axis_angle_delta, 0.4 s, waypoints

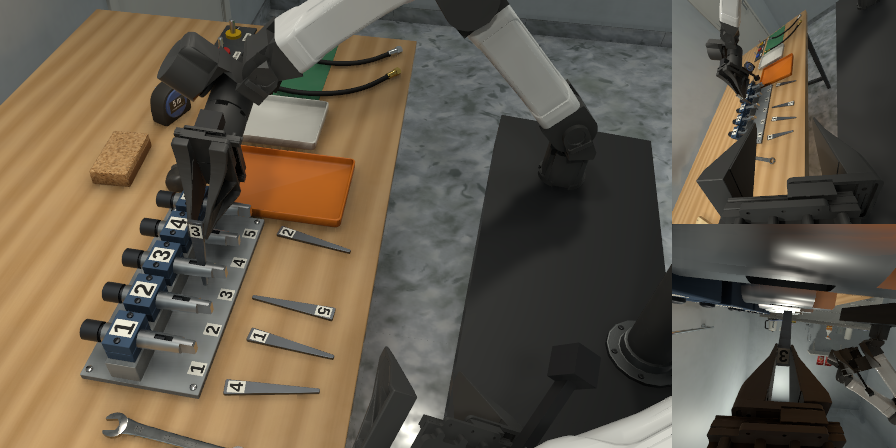R 501 19 120, -9 96 -28, -99 -10 -3, 17. L 194 194 209, 48 -76 -44, -84 -24 -49, 75. Camera 195 478 662, 19 -68 -71, -96 -29 1

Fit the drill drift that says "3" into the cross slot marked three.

right position: 0.0 0.0 -0.6; gripper: 1.2
left position: 0.0 0.0 0.0
